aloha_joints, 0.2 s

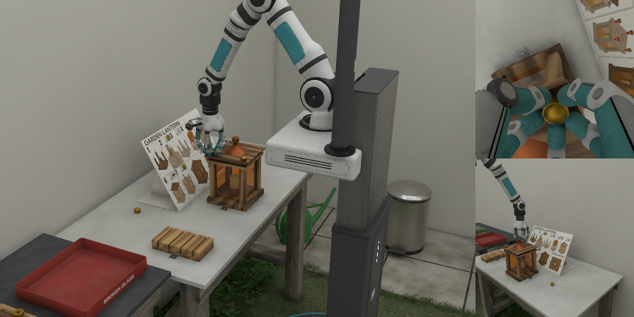R joints 8 31 119 1 30 69, 506 -58 221, 0 1 -100, 21 -98 -1, 23, tips 0 -19 146, 18 -7 147, 8 18 146, -10 17 146, -18 -5 146. Torso joints 839. Base. Camera -486 1676 1073, 41 -81 -41, -89 -45 -1
[0.135, 0.548, 2.081, 0.012, 0.516, 1.212, 0.15, 0.000, -0.019, 0.146, 0.018, -0.007, 0.147, 0.008, 0.018, 0.146, -0.010, 0.017, 0.146, -0.018, -0.005, 0.146, 0.839, 0.000, 0.000, 0.000]

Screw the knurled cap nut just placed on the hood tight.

[0.135, 0.548, 2.081, 0.012, 0.517, 1.213, 0.24, 0.000, -0.028, 0.146, 0.026, -0.009, 0.146, 0.015, 0.023, 0.146, -0.016, 0.022, 0.146, -0.026, -0.009, 0.146, 0.839, 0.000, 0.000, 0.000]
